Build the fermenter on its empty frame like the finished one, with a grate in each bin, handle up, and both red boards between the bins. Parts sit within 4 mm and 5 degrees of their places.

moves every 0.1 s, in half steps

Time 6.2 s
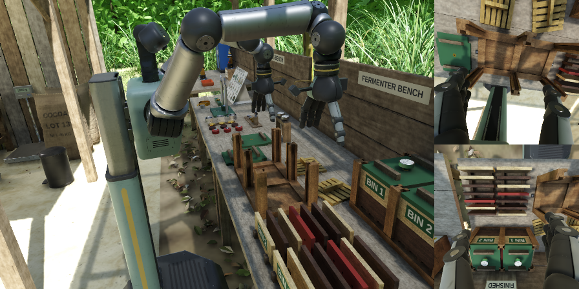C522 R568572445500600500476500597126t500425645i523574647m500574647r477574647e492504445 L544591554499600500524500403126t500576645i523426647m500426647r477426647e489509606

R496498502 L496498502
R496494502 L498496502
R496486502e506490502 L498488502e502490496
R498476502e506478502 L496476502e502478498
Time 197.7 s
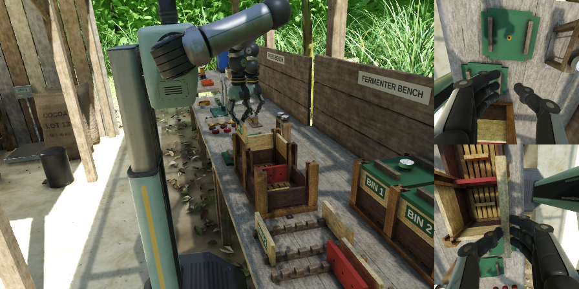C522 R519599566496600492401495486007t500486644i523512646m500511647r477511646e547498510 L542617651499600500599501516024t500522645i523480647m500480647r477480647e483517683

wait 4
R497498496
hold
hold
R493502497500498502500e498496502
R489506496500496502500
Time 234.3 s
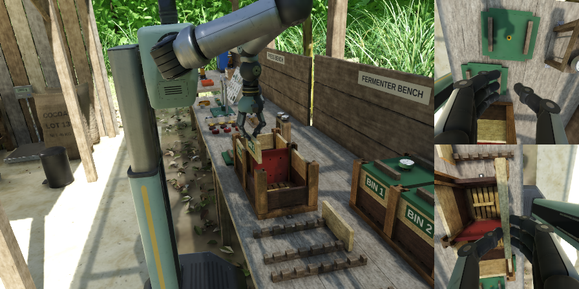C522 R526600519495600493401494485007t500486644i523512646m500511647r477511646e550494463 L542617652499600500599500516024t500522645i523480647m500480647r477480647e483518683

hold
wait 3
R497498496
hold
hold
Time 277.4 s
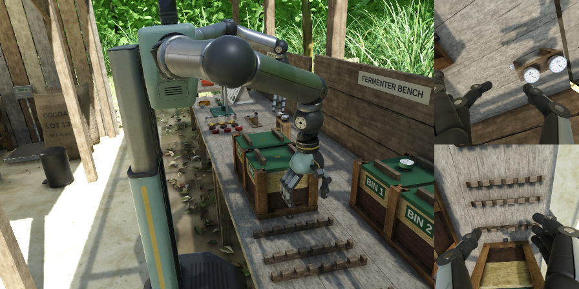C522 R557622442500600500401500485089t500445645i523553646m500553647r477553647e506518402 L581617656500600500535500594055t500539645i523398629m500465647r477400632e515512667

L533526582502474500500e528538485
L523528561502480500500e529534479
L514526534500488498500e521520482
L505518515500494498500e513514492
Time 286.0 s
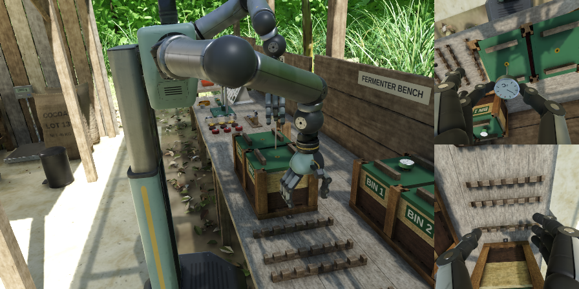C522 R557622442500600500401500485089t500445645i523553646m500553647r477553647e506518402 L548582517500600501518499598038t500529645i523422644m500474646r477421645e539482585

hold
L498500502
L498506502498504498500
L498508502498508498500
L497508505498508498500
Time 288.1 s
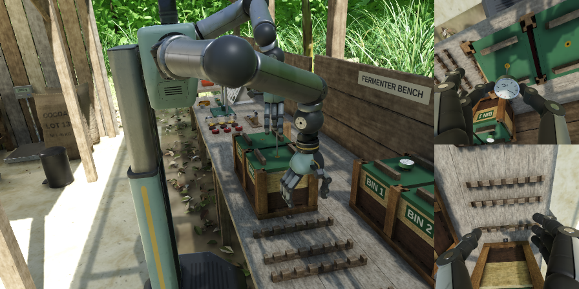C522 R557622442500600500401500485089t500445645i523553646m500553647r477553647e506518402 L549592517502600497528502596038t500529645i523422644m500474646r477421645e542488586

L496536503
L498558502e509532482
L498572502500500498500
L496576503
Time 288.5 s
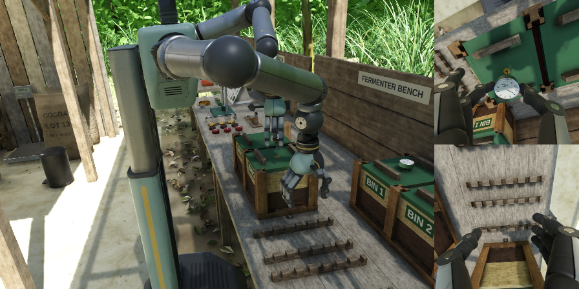C522 R557622442500600500401500485089t500445645i523553646m500553647r477553647e506518402 L549603517503600498528501596038t500529645i523422644m500474646r477421645e544494583

L498568502
L498548502
L496532503
L496520503
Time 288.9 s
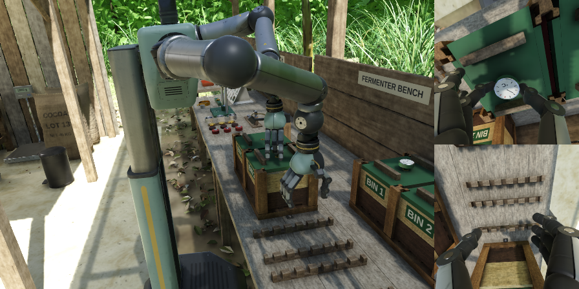C522 R557622442500600500401500485089t500445645i523553646m500553647r477553647e506518402 L549616517503600498528501596038t500529645i523422644m500474646r477421645e546502581

L498512502
hold
hold
hold
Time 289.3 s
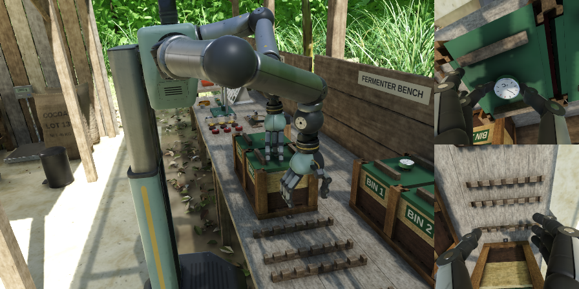C522 R557622442500600500401500485089t500445645i523553646m500553647r477553647e506518402 L549617517503600498528501596038t500529645i523421644m500474646r477421645e546504581

Lt500493498m500511497
Lt500500499m500501500
Lt500501500m500499500
hold
Lt500501500m500499500
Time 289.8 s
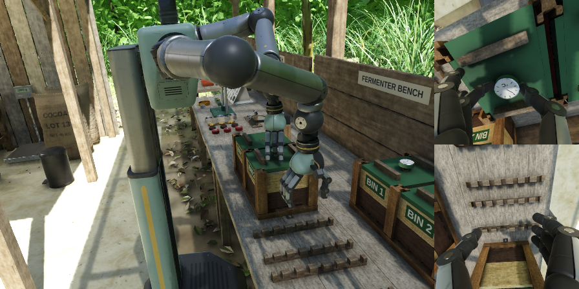C522 R557622442500600500401500485089t500445645i523553646m500553647r477553647e506518402 L549617517503600498528501596041t500531645i523421644m500472647r477421645e546504581

L496494503t500501500i500498499m500499500r500498499
L496478503t500505500i500497499m500495500r500497499
L499458504t500508500i500487493m500492500r500487493
L502444520t500507500i500484490r500486492e494460521
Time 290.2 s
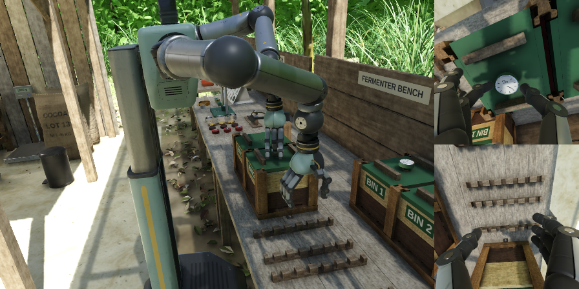C522 R557622442500600500401500485089t500445645i523553646m500553647r477553647e506518402 L549613517503600498528502596049t500534645i523417643m500468647r477417643e545501582

L505440542502500500500t500504500i500484490r500488492e492452538
L513458571502498500500i500487491r500491494e497464562
L517480595i500492494r500493494e499480584
L519494608500498502500i500496496r500492493e496486594
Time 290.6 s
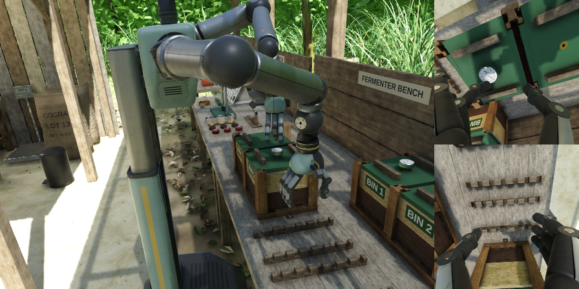C522 R557622442500600500401500485089t500445645i523553646m500553647r477553647e506518402 L551604528503600498527501596056t500538645i523400632m500464647r477405635e545493596

L522498612i500498498e492490595
L522498612500498500500e486492592
L520498612502498500500r500498498
L520498612
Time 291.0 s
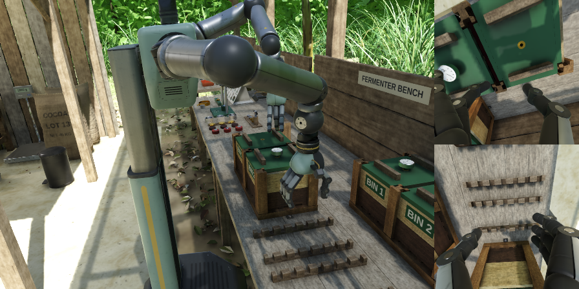C522 R557622442500600500401500485089t500445645i523553646m500553647r477553647e506518402 L557604555503600498526501597057t500538645i523398629m500463647r477398630e542491617

L520498612502498502500
L520500612e466494583
L520500612500498500500e461500580
L520498612500498500500e460520586
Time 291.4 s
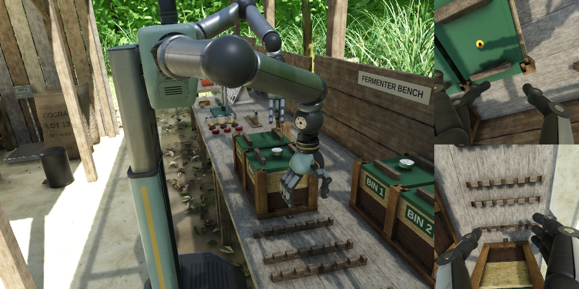C522 R557622442500600500401500485089t500445645i523553646m500553647r477553647e506518402 L561604579502600498525501597057t500538645i523398629m500463647r477398629e534490636

L520498614502498500500e459538589
L520498612502498500500e457538579
L520500612e454536571
L520500612502498500500e456534561
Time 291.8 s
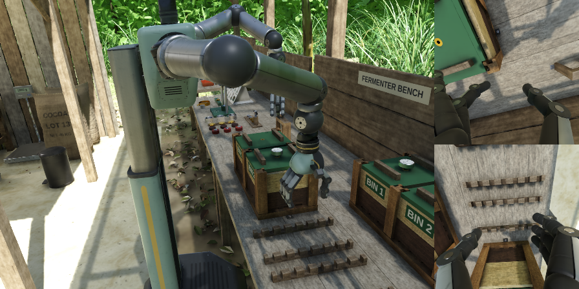C522 R557622442500600500401500485089t500445645i523553646m500553647r477553647e506518402 L566604603502600499524501597057t500538645i523398629m500463647r477398629e524498655

L520502612502496502500e458524550
L520506612e464514537
L520508610e467508530
L519512608502498500500e472520527
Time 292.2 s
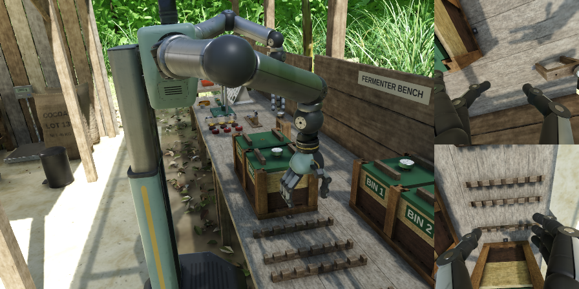C522 R557622442500600500401500485089t500445645i523553646m500553647r477553647e506518402 L571605627501600499522501598057t500538645i523398629m500463647r477398629e515502665

L519518606e480534524
L519522606500498500500e487530517
L519524606500498500500
L521526606502498500500e503532504
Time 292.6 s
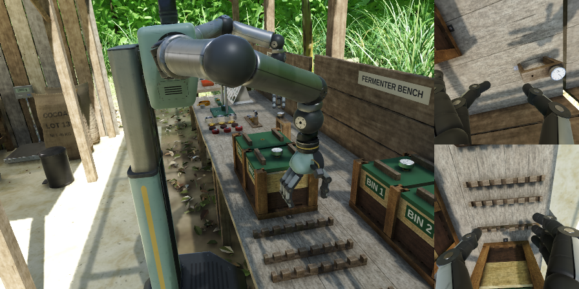C522 R557622443500600500401500485089t500445645i523553646m500553647r477553647e506518402 L576610651501600499521501598057t500538645i523398629m500463647r477398629e511508669

L518528604e506532501
L518530604502498500500e513532496
L518528604e521534490
L517530596502498500500e531530482
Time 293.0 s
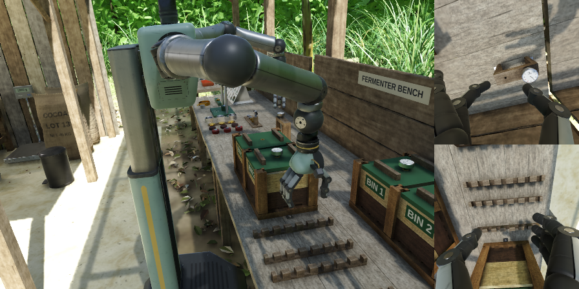C522 R557622443500600500401500485089t500445645i523553646m500553647r477553647e506518402 L581617674500600499519501598057t500538645i523398629m500463647r477398629e513515669

L517530584e538534475
L512530557e532536474
L503526530e522534486
L500514512e512518490
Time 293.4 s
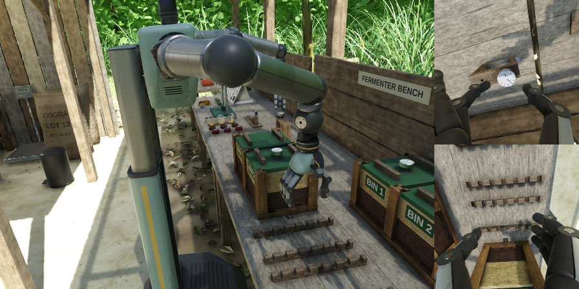C522 R557622443500600500401500485089t500445645i523553646m500553647r477553647e506518402 L584623687500600500519500598057t500538645i523398629m500463647r477398629e518522665

hold
hold
L498498498
hold
hold
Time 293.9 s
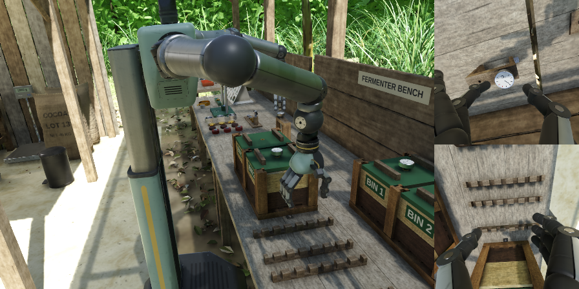C522 R557622443500600500401500485089t500445645i523553646m500553647r477553647e506518402 L584625688500600500519500598057t500538645i523398629m500463647r477398629e519522664

hold
hold
L497498496
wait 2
L498498498
hold
L498500498
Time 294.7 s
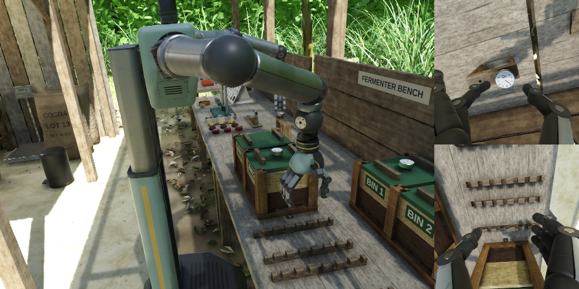C522 R557622443500600500401500485089t500445645i523553646m500553647r477553647e506518402 L584625688500600500519500598057t500538645i523398629m500463647r477398629e519522665

L499510496
L501522494
L501530494498498500500
L501530494
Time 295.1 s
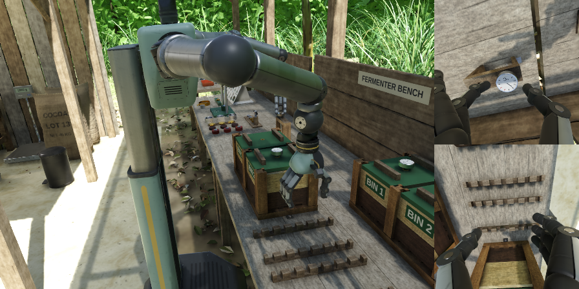C522 R557622443500600500401500485089t500445645i523553646m500553647r477553647e506518402 L584629687500600500518500598057t500538645i523398629m500463647r477398629e520525663

L499526496500500500500
L497520496t500498500m500502500
L496512499t500495500m500505500
L498506500
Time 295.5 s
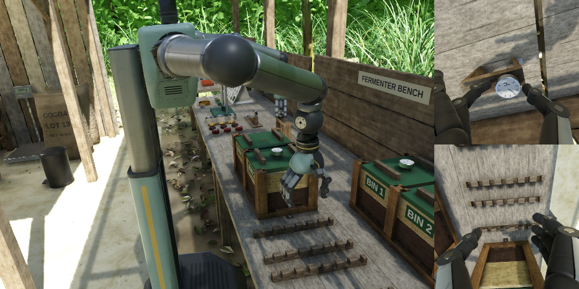C522 R557622443500600500401500485089t500445645i523553646m500553647r477553647e506518402 L585634686500600500518500598052t500536645i523398629m500466647r477398629e522528661

Lt500495500m500505500
Lt500495500m500505500
Lt500495500m500505500
Lt500495500m500505500
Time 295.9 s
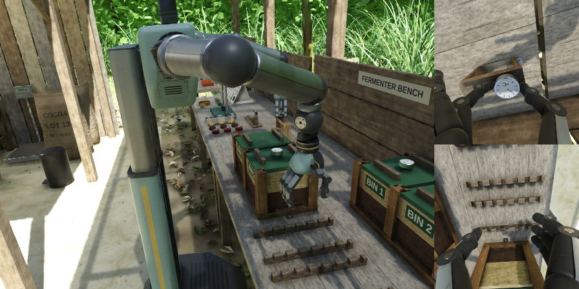C522 R557622443500600500401500485089t500445645i523553646m500553647r477553647e506518402 L585634686500600500518500598042t500531645i523398629m500471647r477398629e522529661

Lt500495500m500506500
L496498499t500498500m500504499
Lt500494499i500503503m500512497r500502502
Lt500489497i500506505m500519494r500504504
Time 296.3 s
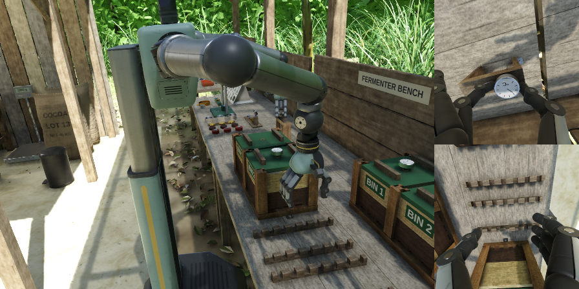C522 R557622443500600500401500485089t500445645i523553646m500553647r477553647e506518402 L585634686500600500518500598040t500530645i523398629m500472647r477398629e522529661

Lt500487496i500506505m500520493r500506505
Lt500485496i500506505m500520494r500506505
Li500506505r500506505
Li500507505m500520494r500507505
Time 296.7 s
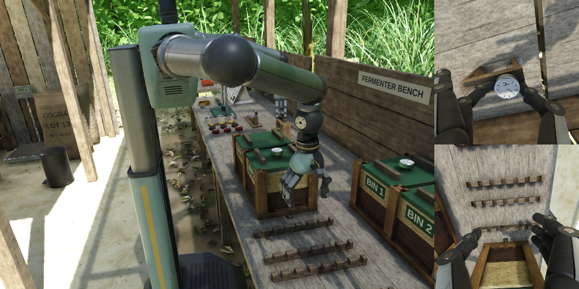C522 R557622443500600500401500485089t500445645i523553646m500553647r477553647e506518402 L585634686500600500518500598038t500529645i523405635m500474646r477404635e522529661

L498494498i500507505r500507505
L498476498r500507504
L496454499i500505503r500507504
L496426499r500507504
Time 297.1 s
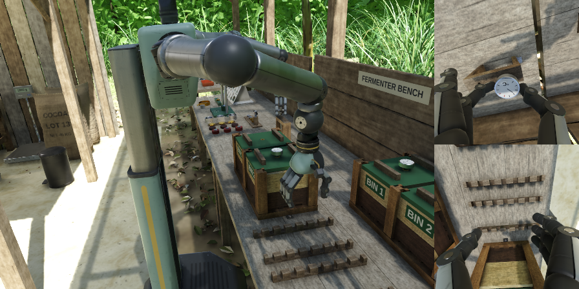C522 R557622443500600500401500485089t500445645i523553646m500553647r477553647e506518402 L585628686500600500518500598038t500529645i523413641m500474647r477414641e521526663

L496406499r500507504
L496392499i500503502r500507504
L497388496
L495396481
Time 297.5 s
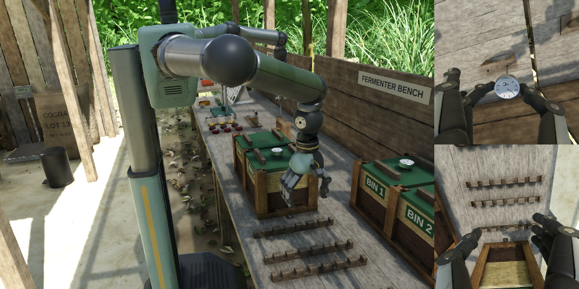C522 R557622443500600500401500485089t500445645i523553646m500553647r477553647e506518402 L585605686501600500518500598038t500529645i523416643m500474647r477421645e516515666

L492408457
L487430429i500499499r500501500e484450503
L484448407e482456503
L480462396e488466500
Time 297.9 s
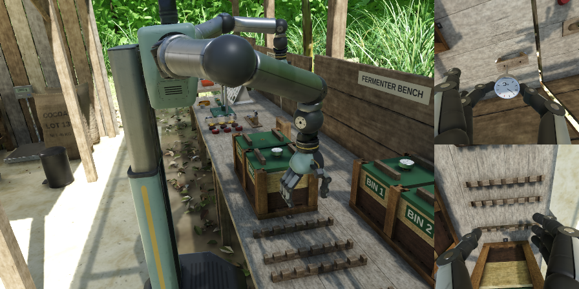C522 R557622443500600500401500485089t500445645i523553646m500553647r477553647e506518402 L583592672500600500518500598038t500529645i523416643m500474647r477422645e511504668

L479466394i500502501e493466495
L475468395e499470492
L473468395e502466487
L472466397e507464483
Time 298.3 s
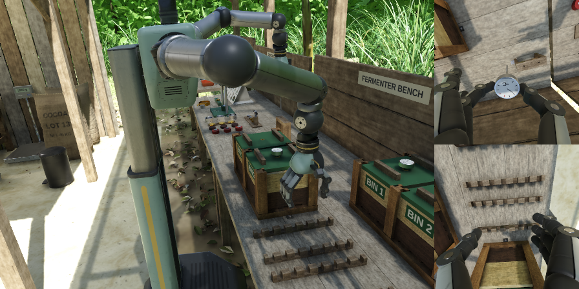C522 R557622443500600500401500485089t500445645i523553646m500553647r477553647e506518402 L577585646500600500518500598038t500529645i523417643m500474647r477422645e509497668

L471464395e508458478
L467466396e512462476
L465468396e514468475
L463470397e515460469
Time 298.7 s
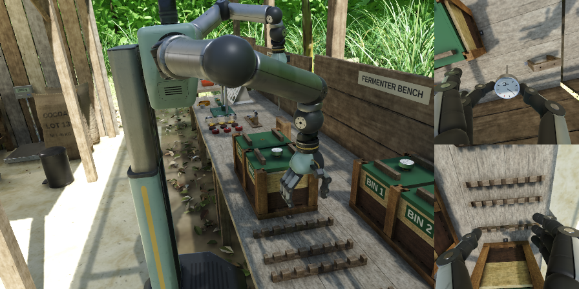C522 R557622442500600500401500485089t500445645i523553646m500553647r477553647e506518402 L570578623500600500518500598038t500529645i523417643m500474647r477422645e510489663

L462472399e518460464
L458476400e520470466
L456480398e526478463
L454484399e530480460
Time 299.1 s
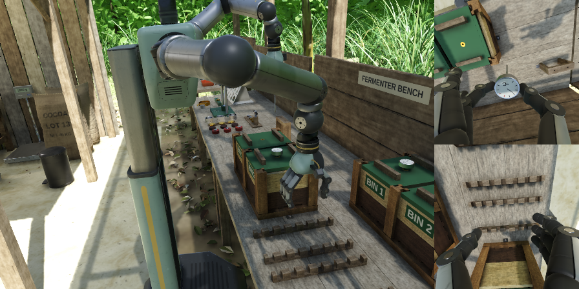C522 R557622442500600500401500485089t500445645i523553646m500553647r477553647e506518402 L561573601500600500518500598038t500529645i523417643m500474647r477422645e514482656

L452490399e533482456
L450494399e536484451
L448498402e537486447
L444500402e536486441
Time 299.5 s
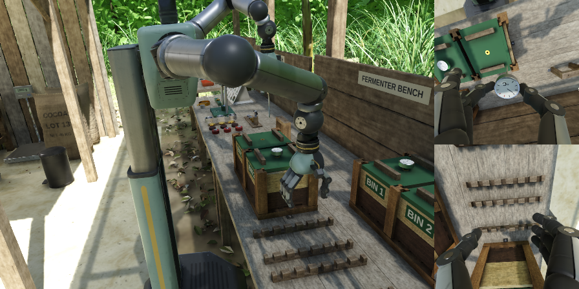C522 R557622442500600500401500485089t500445645i523553646m500553647r477553647e506518402 L551572579500600500518500598038t500529645i523417643m500474647r477422645e521477645

L443504407e537490436
L452518423e539500442
L463534442e538512451
L476542468e531520468
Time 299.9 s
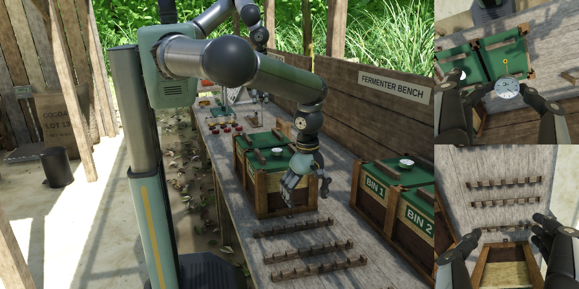C522 R557622442500600500401500485089t500445645i523553646m500553647r477553647e506518402 L541577563500600501518499598038t500529645i523417643m500474647r477422645e529477632

L490536490
L496520501
L496506503
L496500503
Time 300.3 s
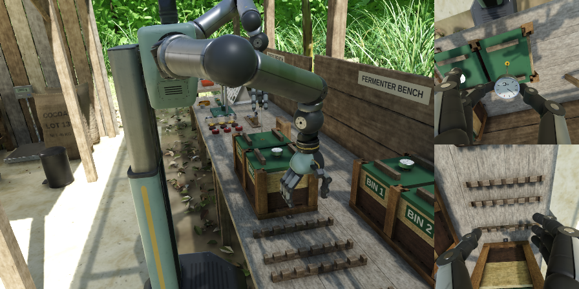C522 R557622442500600500401500485089t500445645i523553646m500553647r477553647e506518402 L541581563500600500518500598038t500529645i523417643m500474647r477422645e532480630

hold
hold
hold
hold
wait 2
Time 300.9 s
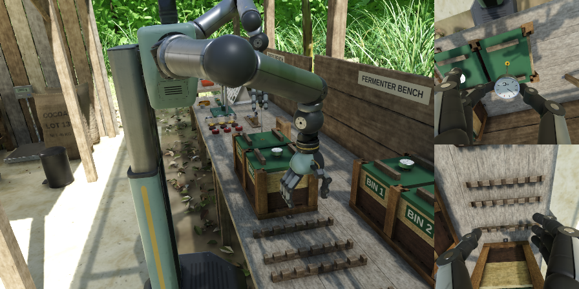C522 R557622442500600500401500485089t500445645i523553646m500553647r477553647e506518402 L541581563500600500518500598038t500529645i523417643m500474647r477422645e532480630

L496500503
L497500505
hold
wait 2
L496500503
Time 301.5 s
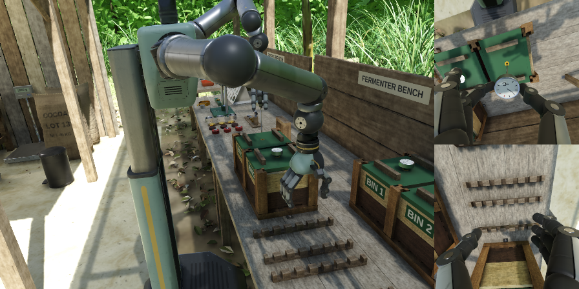C522 R557622442500600500401500485089t500445645i523553646m500553647r477553647e506518402 L541582563500600500518500598038t500529645i523417643m500474647r477422645e532480630

L498506502
L499510504
L499510504
L498510502498500498500
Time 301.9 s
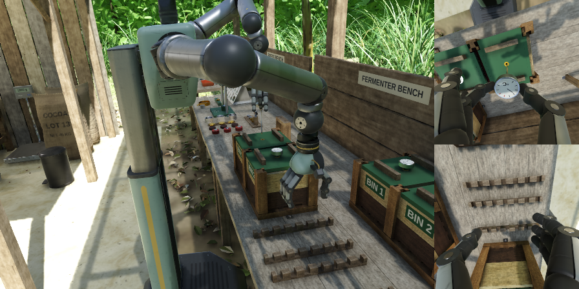C522 R557622442500600500401500485089t500445645i523553646m500553647r477553647e506518402 L541584564500600500518500598038t500529645i523417643m500474647r477422645e532481631

L496510503
L496510503
L498510502
L498510502
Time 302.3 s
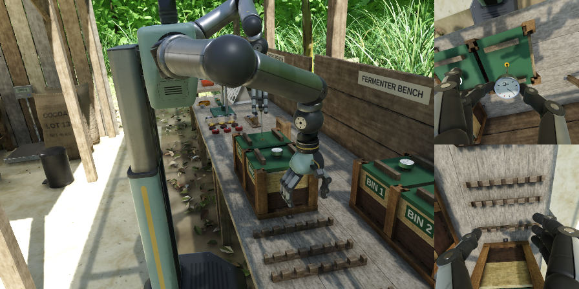C522 R557622442500600500401500485089t500445645i523553646m500553647r477553647e506518402 L541586564500600499518501598038t500529645i523417643m500474647r477422645e533483631

L498510502
L498510502
L498510502
L498510502
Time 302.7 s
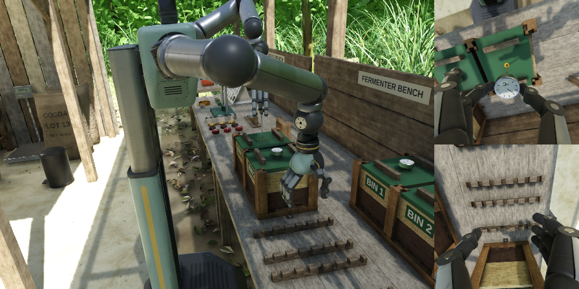C522 R557622442500600500401500485089t500445645i523553646m500553647r477553647e506518402 L541589564500600499518501598038t500529645i523417643m500474647r477422645e534485630

L496510503
L496510503
L498508502
L498508502
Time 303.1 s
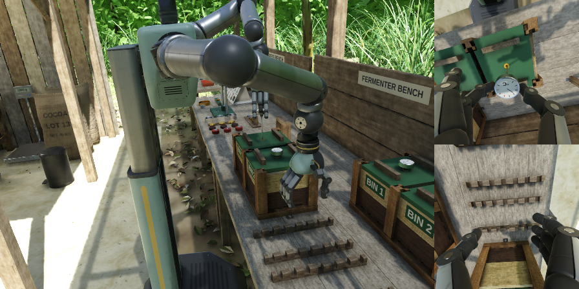C522 R557622442500600500401500485089t500445645i523553646m500553647r477553647e506518402 L541591564500600499518501598038t500529645i523417643m500474647r477422645e535486630

L496506503
hold
hold
hold
L498516500
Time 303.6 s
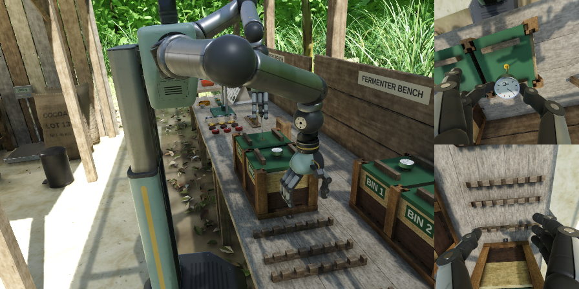C522 R557622442500600500401500485089t500445645i523553646m500553647r477553647e506518402 L541592564500600499518501598038t500529645i523417643m500474647r477422645e536487630

L498536500
L500560502e520536484
L500576502e524546484
L498576502500498498500e524552484
